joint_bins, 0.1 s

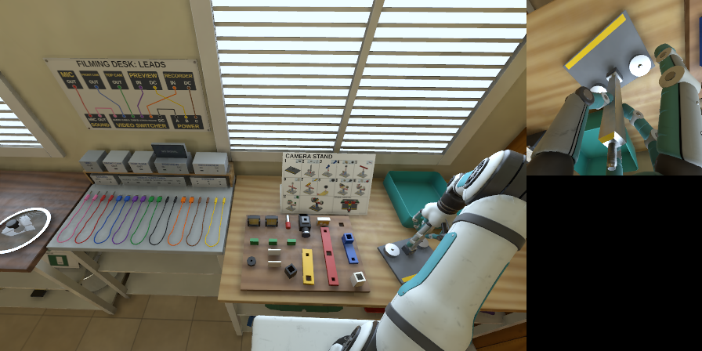R joints 42 47 87 -1 46 -58, 511 -407 948, 0 -1 -100, 96 29 0, 16, tips 0 -16 145, 89 -29 145, 9 13 145, -9 13 146, -89 -29 145. Torso joints 773. Base. Camera 24 187 1722, 70 3 -71, 4 -100 0

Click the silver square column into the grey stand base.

128 129 128 128 127 128 2 128 128 128 128 128 128 128 128 128 128 128 128 128 128 128 128 128 128 128
